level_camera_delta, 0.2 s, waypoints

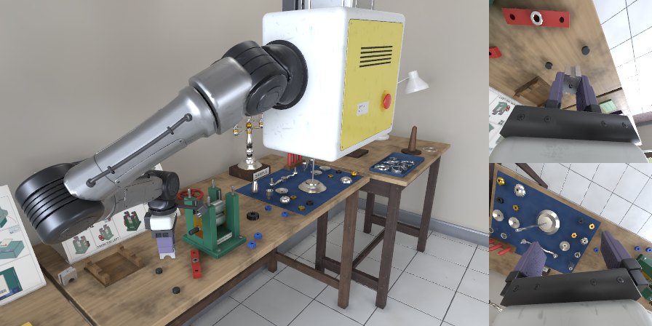R 238 305 1312, 37 93 -5, -12 0 -99, 94. L -218 500 798, 0 100 0, 7 0 -100, 24. Base. Camera 625, -1 32 95, 100 2 0

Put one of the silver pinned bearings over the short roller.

R500500500 L512474532500518500476 B500500500
